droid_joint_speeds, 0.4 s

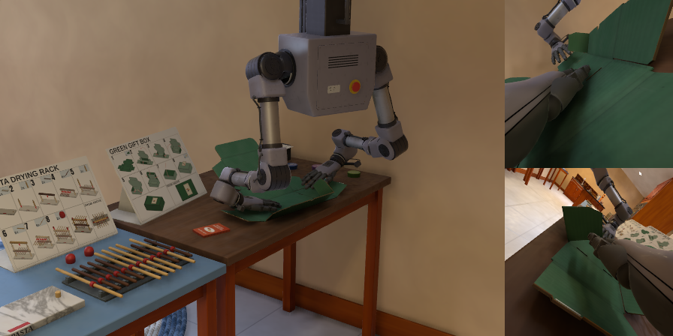R joints -9 20 97 72 -95 -100, 291 -223 802, -1 29 -96, -22 93 28, 27, tips 55 104 74, 30 143 98, 5 150 106, -20 144 98, -44 122 86. L joints -21 4 100 61 -79 -96, 241 113 755, 4 -33 -94, -8 94 -33, 30, tips 56 -104 75, 30 -143 97, 5 -154 102, -20 -144 98, -45 -123 84. Torso joints 551. Base. Camera -1866 1445 1707, 82 -50 -28, -53 -85 0

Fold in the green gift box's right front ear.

[0.08, 0.47, -0.15, 0.45, 0.16, 0.18, 0.71, 0.003, 0.001, 0.000, 0.000, -0.001, -0.002, 0.000, 0.000, 0.000, 0.000, 0.000, 0.000, 0.000, 0.000, 0.000, 0.00, 0.00, 0.00, 0.00, 0.00, 0.00, 0.85, 0.000, 0.000, 0.000, 0.000, -0.006, -0.003, 0.000, 0.000, 0.000, 0.000, -0.002, -0.002, 0.000, 0.000, 0.000, 0.000, 0.000, 0.000, 0.000]
